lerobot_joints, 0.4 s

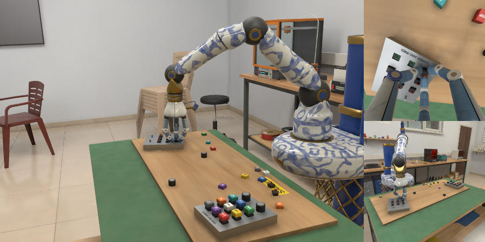R joints 2 40 -25 87 20 56 -104, 558 -168 51, 2 0 -100, 33 94 1, 14, tips 0 -13 146, 14 8 146, -13 8 146. Torso joints 494. Base. Camera 892 1092 462, -27 -93 -25, -96 28 -4
{"j1.pos": 1.8, "j2.pos": 40.2, "j3.pos": -25.3, "j4.pos": 87.2, "j5.pos": 20.2, "j6.pos": 56.1, "j7.pos": -103.8, "grip.pos": 10, "thumb_x.pos": 0.0, "thumb_y.pos": -13.3, "thumb_z.pos": 145.8, "index_x.pos": 14.2, "index_y.pos": 8.1, "index_z.pos": 145.9, "middle_x.pos": -13.4, "middle_y.pos": 7.8, "middle_z.pos": 146.4, "t1.pos": 494.4, "forward.pos": 0.0, "left.pos": 0.0, "turn_left.pos": 0.0}

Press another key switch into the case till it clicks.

{"j1.pos": 1.7, "j2.pos": 40.1, "j3.pos": -25.3, "j4.pos": 87.5, "j5.pos": 20.2, "j6.pos": 55.8, "j7.pos": -103.8, "grip.pos": 0, "thumb_x.pos": 0.0, "thumb_y.pos": 1.2, "thumb_z.pos": 138.3, "index_x.pos": -6.3, "index_y.pos": -3.0, "index_z.pos": 132.8, "middle_x.pos": 7.7, "middle_y.pos": -2.8, "middle_z.pos": 132.8, "t1.pos": 494.3, "forward.pos": 0.0, "left.pos": 0.0, "turn_left.pos": 0.0}
